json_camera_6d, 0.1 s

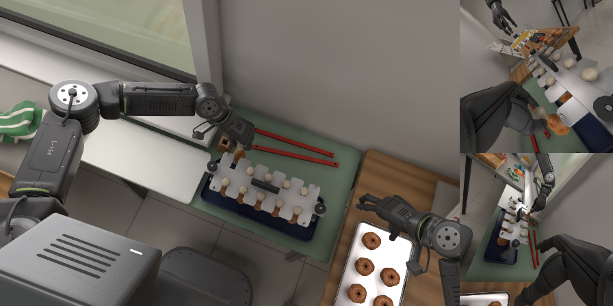R 338 156 798, 1 35 94, -61 -74 29, 81, tips 13 -11 103, 20 88 105, 5 90 105, -9 34 55, -18 33 50. L 31 -19 984, 2 36 93, -92 -36 16, 9, tips 13 -24 104, 13 -54 105, 6 -37 55, -9 -35 48, -18 -35 44. Base. Camera 1839, -2 -35 -93
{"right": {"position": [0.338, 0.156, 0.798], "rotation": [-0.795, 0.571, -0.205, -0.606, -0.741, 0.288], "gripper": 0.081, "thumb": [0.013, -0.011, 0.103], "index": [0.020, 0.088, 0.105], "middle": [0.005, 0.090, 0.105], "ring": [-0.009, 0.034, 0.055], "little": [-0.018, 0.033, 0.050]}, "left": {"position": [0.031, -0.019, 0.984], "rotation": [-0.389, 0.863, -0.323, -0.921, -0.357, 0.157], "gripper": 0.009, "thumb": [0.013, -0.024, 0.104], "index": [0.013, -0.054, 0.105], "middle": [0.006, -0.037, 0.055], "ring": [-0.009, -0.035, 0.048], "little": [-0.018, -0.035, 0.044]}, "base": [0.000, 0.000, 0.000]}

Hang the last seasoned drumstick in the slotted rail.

{"right": {"position": [0.338, 0.155, 0.798], "rotation": [-0.795, 0.571, -0.205, -0.607, -0.741, 0.288], "gripper": 0.081, "thumb": [0.012, -0.011, 0.103], "index": [0.021, 0.090, 0.104], "middle": [0.005, 0.090, 0.106], "ring": [-0.009, 0.034, 0.055], "little": [-0.018, 0.033, 0.049]}, "left": {"position": [0.031, -0.020, 0.984], "rotation": [-0.389, 0.863, -0.322, -0.921, -0.356, 0.157], "gripper": 0.000, "thumb": [0.012, -0.032, 0.102], "index": [0.014, -0.047, 0.103], "middle": [0.005, -0.037, 0.055], "ring": [-0.009, -0.035, 0.049], "little": [-0.018, -0.035, 0.044]}, "base": [0.000, 0.000, 0.000]}
